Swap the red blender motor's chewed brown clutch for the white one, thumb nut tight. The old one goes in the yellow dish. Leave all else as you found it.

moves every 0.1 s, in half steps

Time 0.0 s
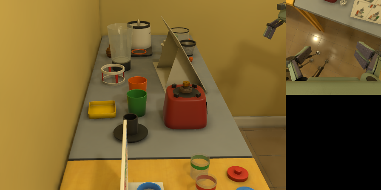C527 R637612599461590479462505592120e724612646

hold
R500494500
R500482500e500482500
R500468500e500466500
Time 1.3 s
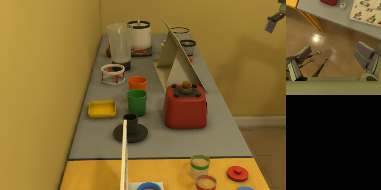C527 R636605599461589479462505592120e724605646

B517512509
B528520514
B537526519
B545532522
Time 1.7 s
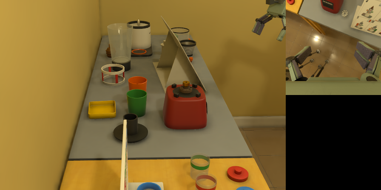C527 R619605590462589477457505590120e707605642

B549535524
B554538527
B554538528
B552537527
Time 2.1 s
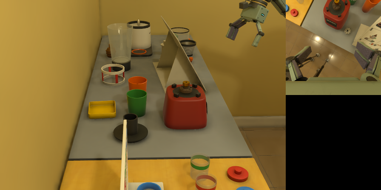C527 R588605572464590474450505587120e673605631

B549535525
B544531522
B538527519
B529521515
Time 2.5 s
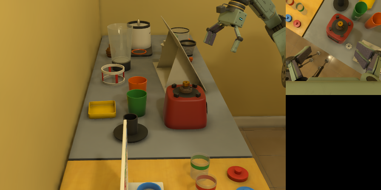C527 R565605556466590472445505583120e645605620

B519514510
B509506505
hold
hold
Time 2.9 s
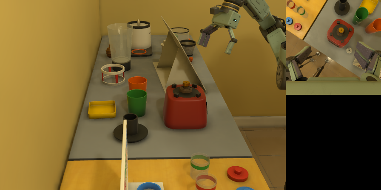C527 R561605552466590472444505583120e637605616

hold
hold
hold
hold
R488506497498516491460
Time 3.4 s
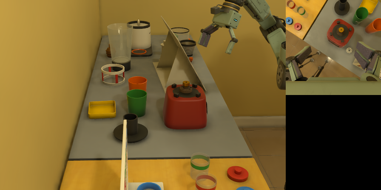C527 R561605552466590472444505583120e637605616

R475512492496532484460
R466514489497550477460
R466514489498560475460
R467514490496566476460
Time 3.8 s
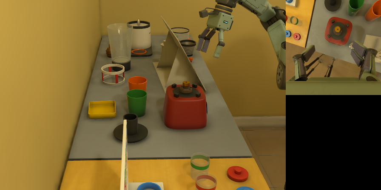C527 R555608551472594480475513596100e635591613

R469514490495568478460e480434474
R471512491495570480460e464454481
R471512491494570482468e447480491
R473512491494570484500e439494495
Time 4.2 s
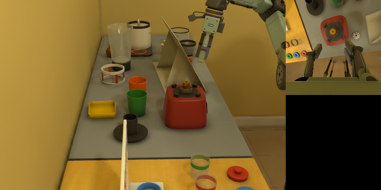C527 R549610549479597489526517595063e628581609

R473512491494572484500e440496493
R473514491496572483500e445488489
R472514489496572483500e442490486
R471516491498570483500e439496487
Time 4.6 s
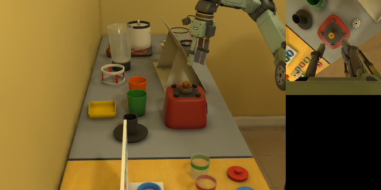C527 R543613547487599494572513568049e616579607

R469520490500570482500e440492483
R469526490502566482500e441494481
R474528489504558484500e447500483
R479532493504536491500e464504489
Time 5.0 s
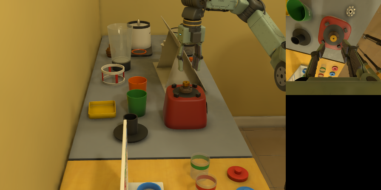C527 R538618545498600498595503532049e603579604

R485532494502514499500e482508498
R494520499
hold
R500500500500500500500
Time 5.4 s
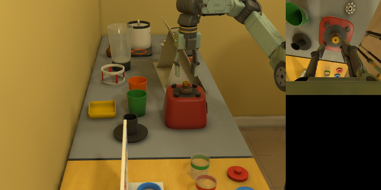C527 R535623544500600500598500521049e601580603

hold
hold
hold
hold
R506524510500500500492
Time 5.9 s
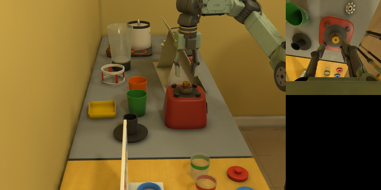C527 R535623544500600500598500521049e601580603

R510546517
R509550515
R503536505
R500524500
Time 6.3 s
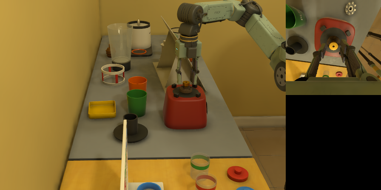C527 R536632546500600500598500521041e603584606

R500514500
hold
hold
R500500500500500500472
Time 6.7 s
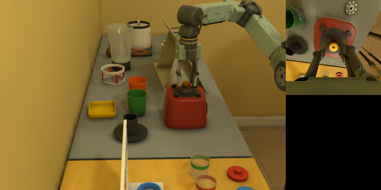C527 R537634546500600500598500521041e603584606

hold
hold
hold
hold
